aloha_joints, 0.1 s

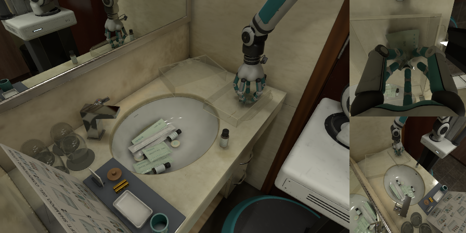R joints 27 25 124 -4 38 -143, 416 -192 841, -11 0 -99, -49 87 6, 47, tips 0 -31 147, 29 -10 147, 19 26 147, -18 25 147, -30 -9 146. Torso joints 643. Base. Camera 149 565 1416, 50 -54 -68, -76 -65 -4
[0.468, 0.429, 2.157, -0.075, 0.658, -2.490, 0.30, 0.000, -0.031, 0.147, 0.029, -0.010, 0.147, 0.019, 0.026, 0.147, -0.018, 0.025, 0.147, -0.030, -0.009, 0.146, 0.643, 0.000, 0.000, 0.000]

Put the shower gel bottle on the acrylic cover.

[0.466, 0.389, 2.154, -0.072, 0.703, -2.493, 0.29, 0.000, -0.031, 0.147, 0.028, -0.009, 0.147, 0.019, 0.025, 0.147, -0.019, 0.025, 0.147, -0.030, -0.010, 0.146, 0.643, 0.000, 0.000, 0.000]
